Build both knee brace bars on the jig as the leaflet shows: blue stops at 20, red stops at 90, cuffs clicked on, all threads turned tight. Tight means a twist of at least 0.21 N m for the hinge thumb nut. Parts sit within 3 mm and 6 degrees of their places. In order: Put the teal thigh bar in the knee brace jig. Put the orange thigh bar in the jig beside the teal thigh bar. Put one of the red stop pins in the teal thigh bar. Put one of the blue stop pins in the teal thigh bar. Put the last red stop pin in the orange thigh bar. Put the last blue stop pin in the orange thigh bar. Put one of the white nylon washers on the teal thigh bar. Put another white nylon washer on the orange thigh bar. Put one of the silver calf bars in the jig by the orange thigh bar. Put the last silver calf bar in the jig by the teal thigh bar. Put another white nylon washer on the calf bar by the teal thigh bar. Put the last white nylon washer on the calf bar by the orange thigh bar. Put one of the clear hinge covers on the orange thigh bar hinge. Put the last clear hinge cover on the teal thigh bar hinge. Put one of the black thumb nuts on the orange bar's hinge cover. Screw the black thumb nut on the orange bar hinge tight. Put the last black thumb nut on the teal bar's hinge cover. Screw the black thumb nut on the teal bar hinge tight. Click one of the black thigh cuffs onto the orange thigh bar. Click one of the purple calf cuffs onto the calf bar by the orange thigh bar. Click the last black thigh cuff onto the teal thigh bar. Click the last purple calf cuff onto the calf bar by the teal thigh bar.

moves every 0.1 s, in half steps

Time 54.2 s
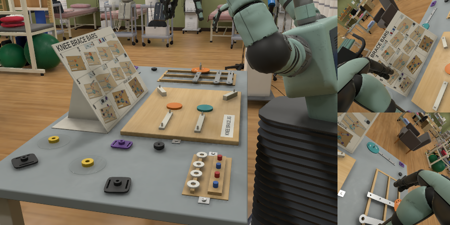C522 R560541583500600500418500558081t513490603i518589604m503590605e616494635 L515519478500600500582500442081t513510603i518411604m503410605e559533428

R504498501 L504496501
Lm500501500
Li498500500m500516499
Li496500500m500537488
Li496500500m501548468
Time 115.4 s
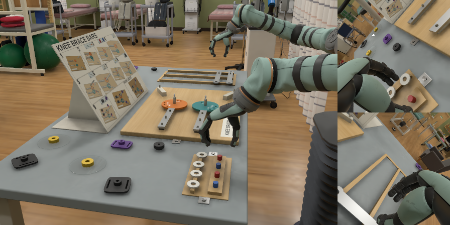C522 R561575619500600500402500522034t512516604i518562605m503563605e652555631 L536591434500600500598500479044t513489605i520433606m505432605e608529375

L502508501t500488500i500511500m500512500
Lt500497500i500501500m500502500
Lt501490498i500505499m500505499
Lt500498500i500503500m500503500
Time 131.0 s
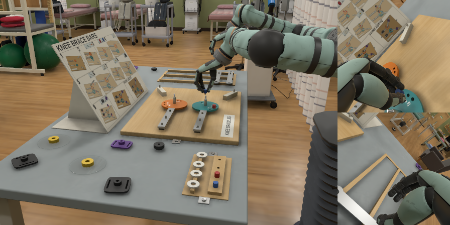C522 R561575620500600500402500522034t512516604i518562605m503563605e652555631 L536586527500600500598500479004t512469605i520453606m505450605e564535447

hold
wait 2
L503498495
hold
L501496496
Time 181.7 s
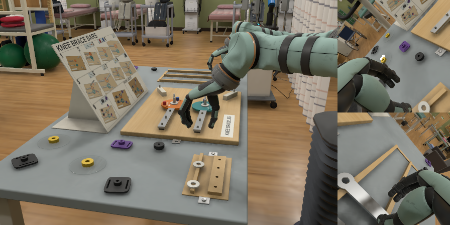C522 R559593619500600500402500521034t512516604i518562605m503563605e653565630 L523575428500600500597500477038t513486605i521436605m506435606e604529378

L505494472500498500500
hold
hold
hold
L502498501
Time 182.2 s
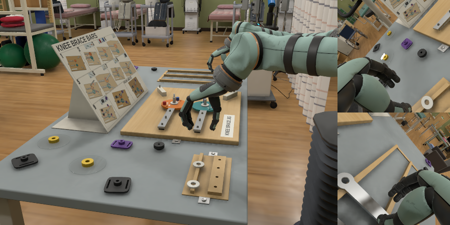C522 R559593619500600500402500521034t512516604i518562605m503563605e653565630 L523575426500600500597500478038t513486605i521436605m506435606e606528377

hold
L503498503
hold
L502498501
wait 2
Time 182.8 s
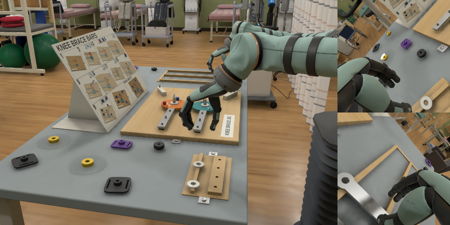C522 R559593619500600500402500521034t512516604i518562605m503563605e653565630 L523575426500600500597500478038t513486605i521436605m506435606e606528377

R504514499
R506530500498500501500
R506530502
R504524501
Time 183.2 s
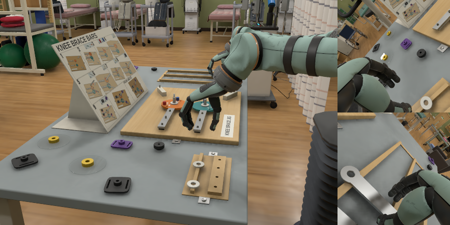C522 R560599620500600499402500521034t512516604i518562605m503563605e655567630 L523575426500600500597500478038t513486605i521436605m506435606e606528377

R504514499
hold
hold
Rt500503500i500498500m500497500
Rt500505500i500496500m500495500
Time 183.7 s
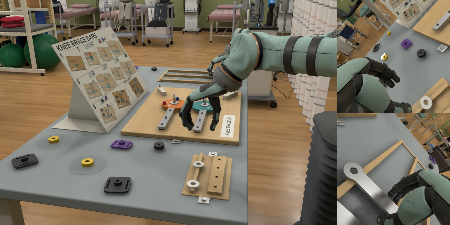C522 R560600619500600499402500521032t513517605i518561605m503562605e655568630 L523575426500600500597500478038t513486605i521436605m506435606e606528377

Rt500505500i500496500m500495500
Rt500505500i500496500m500495500
Rt500504500i500496500m500495500
Rt500504500i500496500m500495500
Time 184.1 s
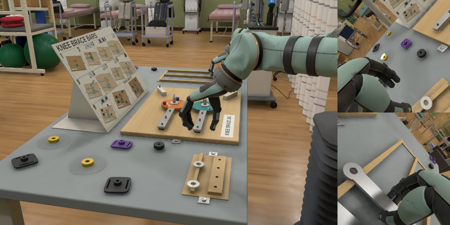C522 R560600619500600499402500521021t513523605i518556605m503556606e655568630 L523575426500600500597500478038t513486605i521436605m506435606e606528377

Rt500504500i500496500m500495500
Rt500499500i500496500m500500499
Rt500502499i500499500m500498499
Rt501507498i500497499m500497499
Rt501512497i500496498m500496499
Rt501512497i500495498
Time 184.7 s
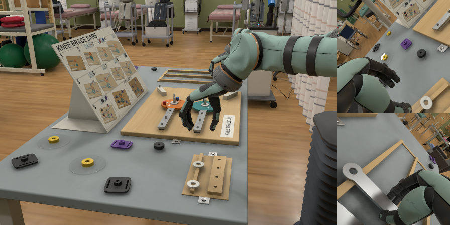C522 R560600619500600499402500521019t513523604i518554605m503554605e655568630 L523575426500600500597500478038t513486605i521436605m506435606e606528377

R502494501i500494498m501496498
R502472501
R501444498e485482502
R493422488500498500500m500495499
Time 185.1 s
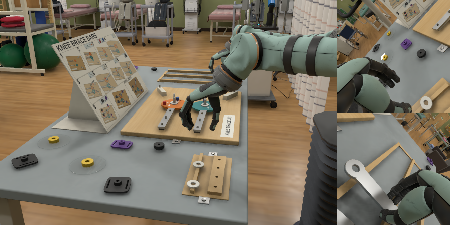C522 R560594619500600499402500521018t513524604i518554605m504554605e654566630 L523575426500600500597500478038t513486605i521436605m506435606e606528377

R484412475500496500500
R468428456502492501500
R454452438502488501500
R444474423500484500500
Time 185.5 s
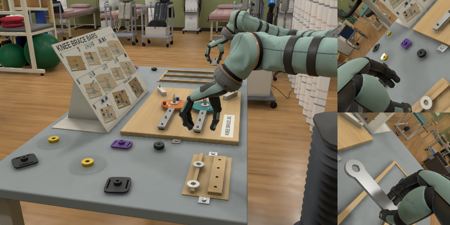C522 R553580610500600500401500515018t513524604i518554605m503554606e643561628 L523575426500600500598500478038t513486605i521436605m506435606e606528377

R440490416502482501500
R438496413502484501500
R438496413499484502500
R440496414501482502500e420518443
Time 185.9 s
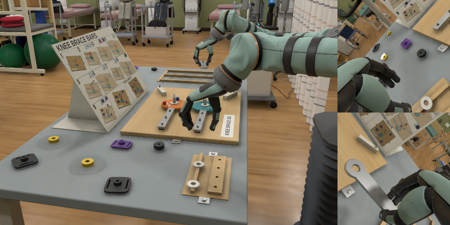C522 R539579591500600501400500502018t513524604i518554605m503554606e624563619 L523575426500600500597500478038t513486605i521436605m506435606e606528377

R440496414501482502500
R438496415501484502500
R438498415501484502500
R440498414499484502500
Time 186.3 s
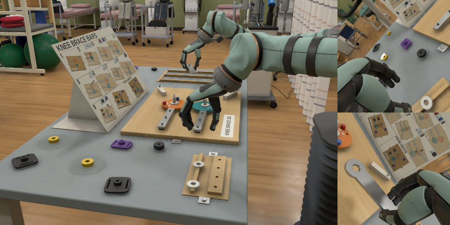C522 R524579572500600503401500489018t513524604i518554605m503554606e608564605 L523575426500600500598500478038t513486605i521436605m506435606e606528377

R440498416499484502500
R438498415501482502500
R439498417501482502500
R447500426501486502500
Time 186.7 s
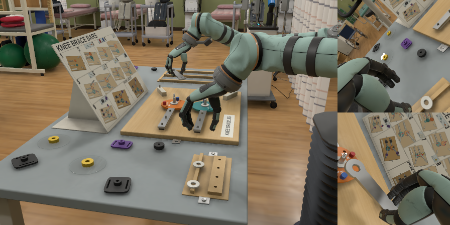C522 R510578553500600503403501476018t513524604i518554605m503554606e595560586 L523575426500600500598500478038t513486605i521436605m506435606e606528377

R456504439501488504500
R472514459499492504500
R489524480
R497518495499498502500
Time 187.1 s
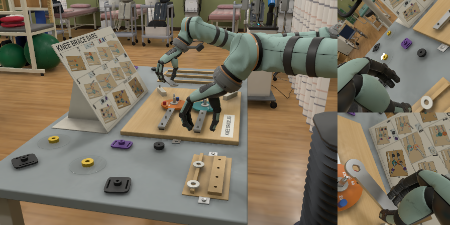C522 R503582542499600504405500470018t513524604i518554605m503554606e591558575 L523575426500600500597500478038t513486605i521436605m506435606e606528377

hold
hold
hold
hold
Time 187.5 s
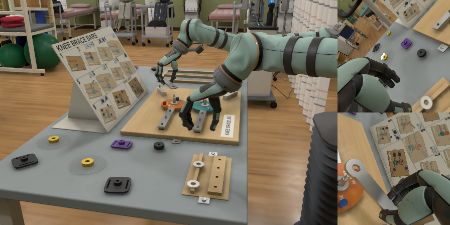C522 R502583542499600504405500469018t513524604i518554605m503554606e591558575 L523575426500600500597500478038t513486605i521436605m506435606e606528377

hold
R505498503
hold
R505496503
hold
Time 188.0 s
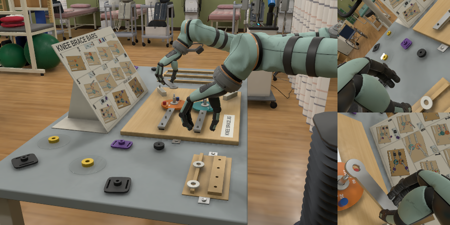C522 R503583543499600504405500469018t513524604i518554605m503554606e591558575 L523575426500600500597500478038t513486605i521436605m506435606e606528377

hold
R504506499503498503500
R507514498507496504500
R506518500508498502500
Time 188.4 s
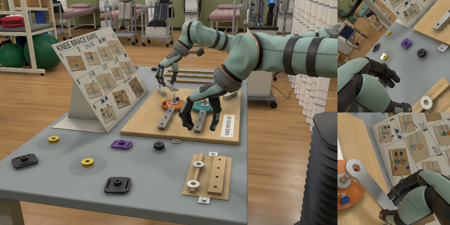C522 R503585542497600506405499468018t513524604i518554605m503554606e592560576 L523575426500600500597500478038t513486605i521436605m506435606e606528377

R504518501
R504522501
R504524501
R504522501
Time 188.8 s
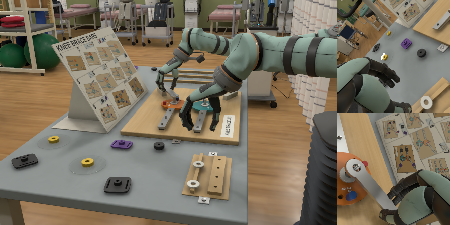C522 R503591542497600508405500468018t513524604i518554605m503554606e592563576 L523575426500600500597500478038t513486605i521436605m506435606e606528377

R504516501
R504506501i499495499m500494497
hold
hold
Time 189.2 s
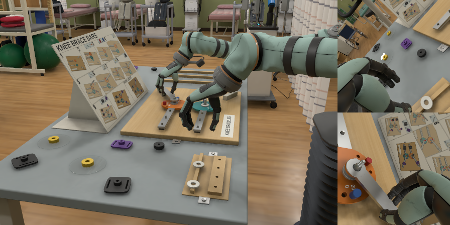C522 R503593542497600508405500468018t513524604i518554605m503554606e592564576 L523575426500600500597500478038t513486605i521436605m506435606e606528377

R504500501
R504504501
R504504501
R504502501t501508498i500496499m500496498
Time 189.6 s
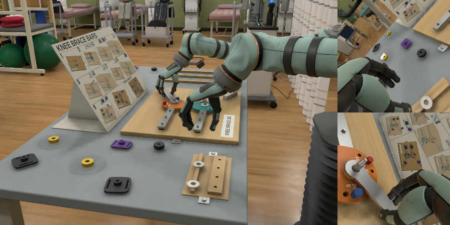C522 R503594542497600508405500468018t513524604i517554605m503554605e593565576 L523575426500600500597500478038t513486605i521436605m506435606e606528377

Rt500503500i500499500m500499500
R504498501t500499500i500501500m500501500
Rt500499500i500501500m500501500
Rt500498500i500502500m500502500
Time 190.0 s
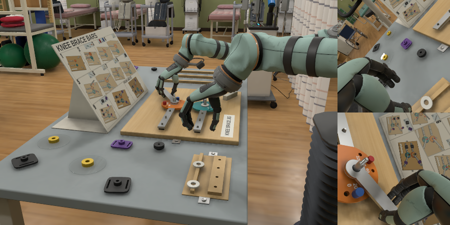C522 R503595542497600508405500468021t513522605i517556605m503556606e593565576 L523575426500600500597500478038t513486605i521436605m506435606e606528377

Rt500498500i500503500m500502500
Rt500496500i500504500m500504500
Rt500497500i500502500m500504500
Ri500502500
hold
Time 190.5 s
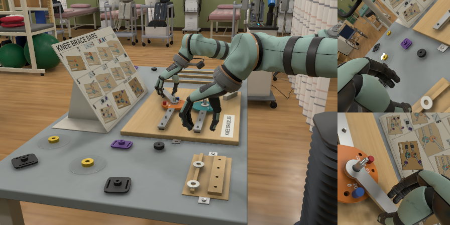C522 R503595542497600508405500468028t513519605i518559605m503560606e593565576 L523575426500600500597500478038t513486605i521436605m506435606e606528377

R503492503
R503470503
R505446503
R512430507
